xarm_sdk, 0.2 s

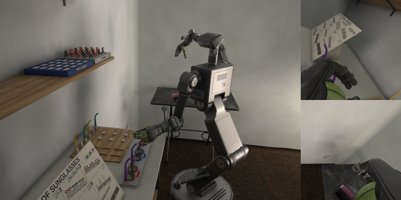R 480 -178 453, 0 0 -100, 100 0 0, 96, tips 15 -12 123, 21 106 124, 4 106 125, -13 107 122, -28 104 102. L -4 687 170, 77 56 -31, 57 -82 -6, 21, tips 15 -29 125, 23 -65 125, 7 -65 126, -10 -40 66, -22 -40 59. Base. Camera -909 1369 782, 71 -61 -34, -65 -76 1
right.set_servo_cartesian([480.3, -178.3, 452.6, -179.9, 0.0, 90.0])
right.set_gripper_position(850)
right.move_thumb(15.0, -12.0, 123.1)
right.move_index(21.1, 105.6, 124.2)
right.move_middle(4.0, 106.3, 125.3)
right.move_ring(-12.5, 106.7, 121.6)
right.move_little(-28.1, 104.4, 102.2)
left.set_servo_cartesian([-3.8, 686.6, 169.8, -169.5, -71.4, 24.9])
left.set_gripper_position(184)
left.move_thumb(14.7, -29.1, 124.7)
left.move_index(23.3, -64.7, 125.4)
left.move_middle(6.8, -65.1, 125.7)
left.move_ring(-10.2, -40.0, 66.1)
left.move_little(-21.9, -39.6, 59.2)
base.move(0.0, 0.0, 0.0)

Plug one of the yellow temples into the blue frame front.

right.set_servo_cartesian([480.6, -177.9, 452.5, -179.9, 0.0, 90.0])
left.set_servo_cartesian([36.5, 716.7, 158.0, -171.0, -71.3, 27.3])
left.move_thumb(14.8, -29.0, 124.7)
left.move_index(23.2, -64.8, 125.4)
left.move_middle(6.7, -65.2, 125.7)
left.move_ring(-10.2, -40.2, 65.6)
left.move_little(-21.5, -39.7, 58.6)
